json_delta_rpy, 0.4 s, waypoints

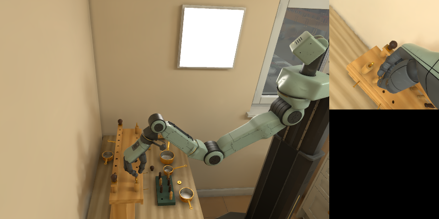R 763 -178 321, -12 1 -99, 99 -11 -12, 6, tips 19 44 149, 31 68 150, 8 70 151, -14 49 79. Base. Camera 1056 593 1147, -41 -76 -51, -89 45 5

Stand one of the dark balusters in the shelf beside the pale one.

{"arm": {"position": {"x": -27.2, "y": -38.0, "z": 26.0}, "rotation": {"roll": -0.5, "pitch": 0.7, "yaw": -7.0}, "grip": 0.25, "thumb": {"thumb_x": -0.1, "thumb_y": -11.9, "thumb_z": -0.3}, "index": {"index_x": 0.0, "index_y": 12.2, "index_z": -0.1}, "middle": {"middle_x": -0.5, "middle_y": 10.8, "middle_z": -1.7}, "ring": {"ring_x": 0.0, "ring_y": 0.0, "ring_z": 0.1}}}
